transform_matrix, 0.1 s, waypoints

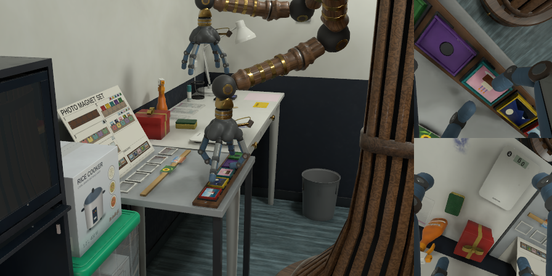R 744 -177 302, 0 0 -100, 0 100 0, 195, tips 0 -110 179, 109 0 179, 0 109 179, -109 0 179. L 416 226 39, 0 0 -100, -96 -27 0, 42, tips 0 32 163, 136 0 166, 0 -30 162, -137 0 165. Base. Camera -343 1548 631, 50 -81 -30, -85 -53 0
right matrix: -1.000 0.000 -0.002 0.744 0.000 1.000 0.002 -0.177 0.002 0.002 -1.000 0.302; gripper: 0.195; thumb: 0.000 -0.110 0.179; index: 0.109 0.000 0.179; middle: 0.000 0.109 0.179; ring: -0.109 0.000 0.179
left matrix: 0.266 -0.964 0.002 0.416 -0.964 -0.266 0.002 0.226 -0.001 -0.002 -1.000 0.039; gripper: 0.042; thumb: 0.000 0.032 0.163; index: 0.136 0.000 0.166; middle: 0.000 -0.030 0.162; ring: -0.137 0.000 0.165
base: 0.000 0.000 0.000

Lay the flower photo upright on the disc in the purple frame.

right matrix: -1.000 0.000 -0.001 0.744 0.000 1.000 0.001 -0.177 0.001 0.001 -1.000 0.303
left matrix: 0.259 -0.966 0.001 0.501 -0.966 -0.259 0.000 0.249 0.000 -0.001 -1.000 0.048; gripper: 0.048; thumb: 0.000 0.034 0.163; index: 0.145 0.000 0.158; middle: 0.000 -0.034 0.163; ring: -0.145 0.000 0.158
base: 0.001 0.000 0.000
